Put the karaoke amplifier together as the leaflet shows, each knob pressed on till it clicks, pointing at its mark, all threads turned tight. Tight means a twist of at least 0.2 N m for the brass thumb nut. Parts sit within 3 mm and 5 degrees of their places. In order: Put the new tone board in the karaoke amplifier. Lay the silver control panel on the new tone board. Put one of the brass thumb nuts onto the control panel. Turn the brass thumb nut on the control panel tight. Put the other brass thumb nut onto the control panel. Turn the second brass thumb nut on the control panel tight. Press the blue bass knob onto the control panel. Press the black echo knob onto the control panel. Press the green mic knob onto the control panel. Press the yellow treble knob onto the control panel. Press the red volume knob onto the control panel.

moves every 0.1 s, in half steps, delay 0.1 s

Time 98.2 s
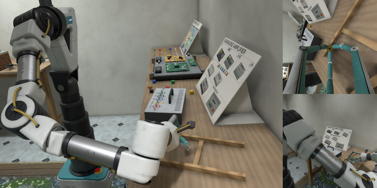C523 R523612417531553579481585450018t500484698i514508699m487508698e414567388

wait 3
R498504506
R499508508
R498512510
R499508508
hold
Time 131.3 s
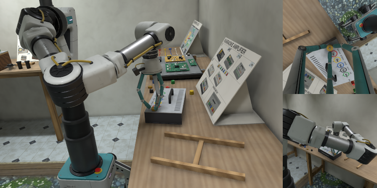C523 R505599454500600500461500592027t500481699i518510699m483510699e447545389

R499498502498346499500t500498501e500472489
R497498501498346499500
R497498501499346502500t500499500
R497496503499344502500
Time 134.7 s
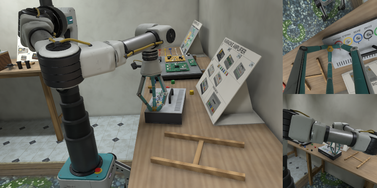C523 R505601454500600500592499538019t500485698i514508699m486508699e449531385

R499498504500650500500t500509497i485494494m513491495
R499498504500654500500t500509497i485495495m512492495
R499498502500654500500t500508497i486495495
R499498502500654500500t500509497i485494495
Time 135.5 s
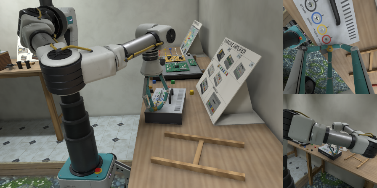C523 R505601454500600500529500404019t500484698i515507699m486508699e448536386

R497498501500656500500t500513496i480492493m517490493
R497496501500656500500
R497496501500656500500
R497496501500654500500i480493493
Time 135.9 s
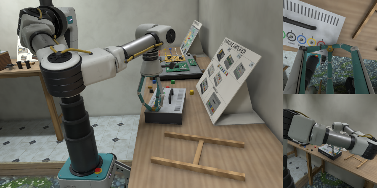C523 R505601455500600500445500417019t500484698i514507699m486508699e448538387

R497496501500654500500
R497496501500654500500
R497496501498654499500t500512496i482493493m517491493
R497498503500654500500
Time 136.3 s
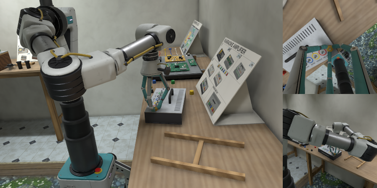C523 R505601454500600500401500490019t500484698i514508699m485507699e447541387

R497496503500654500500
R497496503500656500500
R497496501500656500500
R497496503500654500500
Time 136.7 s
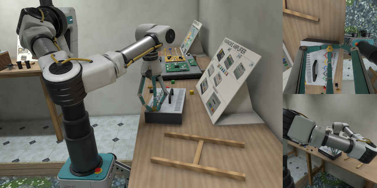C523 R505601454500600500429500570019t500484698i513508699m485507699e447544389

R497496501500654500500
R499496504500654500500i482492493m519491492
R499496504500646500500e496516505
R499496504500606500500
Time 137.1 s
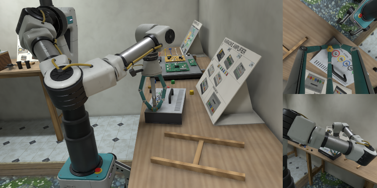C523 R505601454500600500509500600019t500485698i513508699m485508699e447548390

R497496501500558500500t500513496i481491492m519490492
hold
hold
hold
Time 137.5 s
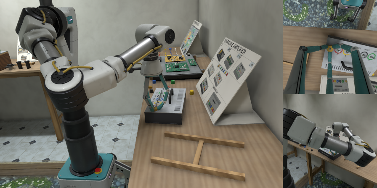C523 R505601454500600500552500585019t500485698i514508699m486508699e446549390

hold
R499492504t500506499i490496497m510495497
R499488504498492499500t500499500i500500501m500500501
R499486504498454499500i501500500m499500500
R499488504500408500500t500499499i501501499m499500499
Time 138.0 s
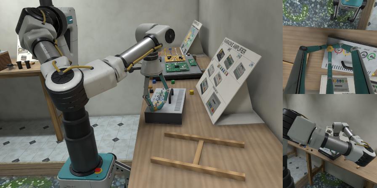C523 R505601454500600500551500586022t500484699i515509700m484509700e447549391

R497492501500372500500t500499500i501501499m499501499
R497496501500356500500t500498500i502501500
R499498502500352500500t500498500i502501500m498501500
R499498504500350500500t500497501i502501501m498501501
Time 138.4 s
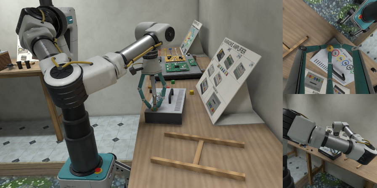C523 R505599454500600500484500599025t500482698i516510699m483509699e447546389

R499498502498350499500t500497501i502501501m498501501
R499498502498350499500
R497498501498350499500
R497496501500350500500t500499500m500501500
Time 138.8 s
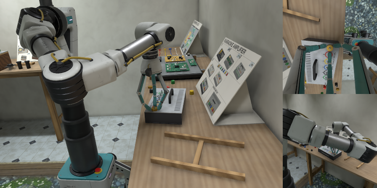C523 R505600454501600500415501552030t500479699i518511700m481510700e448543388

R497498501500350500500
R499496504500350500500
R499498504498350499500
R499498504498350499500
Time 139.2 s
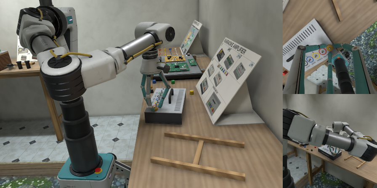C523 R505599454500600500405500470031t500478699i518511700m481511700e448540387

R499498502500350500500
R497498501499350502500
R497498501499350502500
R499496502498350499500
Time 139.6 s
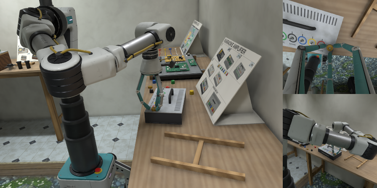C523 R505600454500600500460500408031t500478699i518511700m481511700e448538387

R499496502500350500500
R499496502500350500500
R497498501500350500500
R497498503500350500500
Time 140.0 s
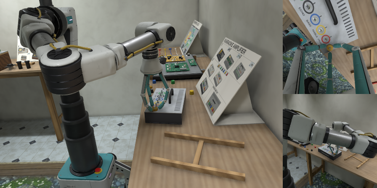C523 R505599454500600500543500410031t500478699i518511700m481511700e448535386

R497498503500350500500e498484495
R499498504500350500500
R499500502498350499500
R499504502498358499500
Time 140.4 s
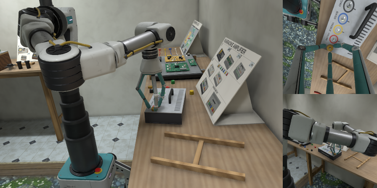C523 R505599454500600500596500473031t500478699i518511700m481511700e448533386

R499502502498398499500
R499500502500444500500
hold
Ri501500500
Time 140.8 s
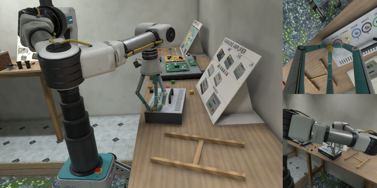C523 R505600454501600500596499528030t500478699i518511700m481511700e449532386

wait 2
R499504504t500504500i496498500m504497500
R499508504499500502500
Rt500504500
Rt500502499i496498498m504498498
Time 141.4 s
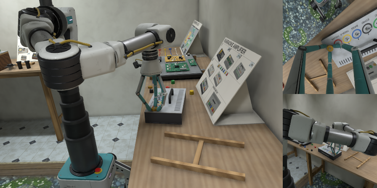C523 R505601454500600500596500529024t500481699i516509700m484509700e449532386

Rt500508498i489494496m512494496
R497502501498508499500t500513496i482490493m518490493
R497500501498548499500t500516494i477487491m523487491
R497500503498596499500m521488491
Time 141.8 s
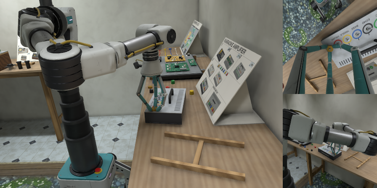C523 R505601454500600500596500528019t500484699i514508699m486508699e449532386

R497500501500634500500t500513495i479490492m520488492
R499500504500650500500i478492492m518488492
R497500501500654500500i477492492m519487492e493508497
R497500501500654500500
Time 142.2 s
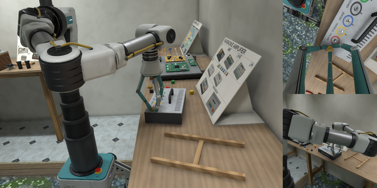C523 R505601454500600500594500467019t500485698i515506699m487508699e449534386

R497500501500654500500t500514495i476491491m520486491
R497500501500656500500
R497500501500656500500
R497500501500656500500
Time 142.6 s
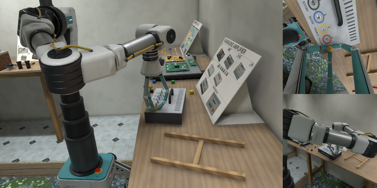C523 R505601455500600500536500407018t500485698i515506699m487508698e448536386

R497500501498654499500t500515495i475492491m521487491
R497500501498646499500
R497500501500606500500
hold
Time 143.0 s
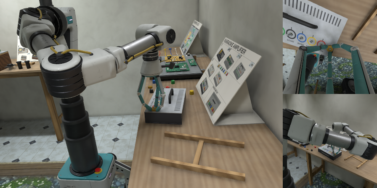C523 R505601455500600500451500413018t500485698i514507699m487508698e448538387

R497500501500522500500
Ri473494490m520485491
hold
hold
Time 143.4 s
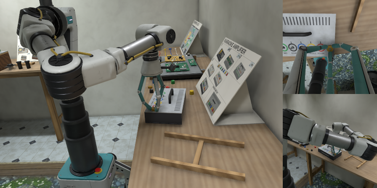C523 R505601455500600500431500428018t500485698i515506698m487509698e448539387

Rt500524490i462487482m531478483
Rt500532486i453481475m541474476
R497500501500504500500t500533485i453481474m542474475
R497498501500514500500i453480474
